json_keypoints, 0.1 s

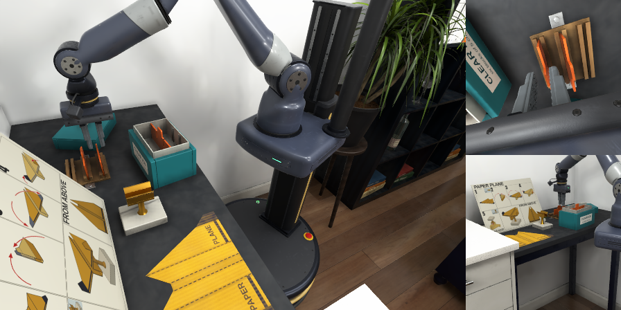R 543 -272 104, 0 0 -100, 94 -33 0, 19. Base. Camera 768 398 541, -63 -51 -59, -67 74 8
{"arm": {"points": [543.0, -271.4, 223.6, 524.2, -265.4, 103.6, 561.2, -278.2, 103.6]}, "base": [0.0, 0.0, 0.000]}

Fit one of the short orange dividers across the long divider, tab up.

{"arm": {"points": [543.0, -272.2, 203.9, 524.4, -266.3, 83.9, 561.4, -279.2, 83.9]}}
